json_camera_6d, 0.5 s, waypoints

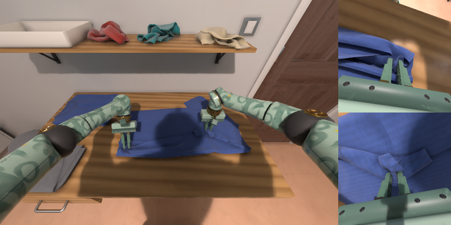R 218 87 683, 0 74 67, -100 -1 0, 16. L -212 166 613, 6 99 12, -100 7 -6, 13. Base. Head 0 45. Camera 1332, 0 -71 -70
{"right": {"position": [0.218, 0.087, 0.683], "rotation": [-0.007, 0.669, -0.743, -1.000, -0.006, 0.004], "gripper": 0.016}, "left": {"position": [-0.212, 0.166, 0.613], "rotation": [0.064, 0.120, -0.991, -0.996, 0.066, -0.056], "gripper": 0.013}, "base": [0.000, 0.000, 0.000], "head": [-0.001, 0.782]}

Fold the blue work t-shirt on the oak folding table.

{"right": {"position": [0.221, 0.087, 0.686], "rotation": [-0.007, 0.673, -0.740, -1.000, -0.006, 0.004], "gripper": 0.044}, "left": {"position": [-0.224, 0.168, 0.615], "rotation": [0.066, 0.132, -0.989, -0.996, 0.063, -0.058], "gripper": 0.042}, "base": [0.000, 0.000, 0.000], "head": [-0.002, 0.781]}
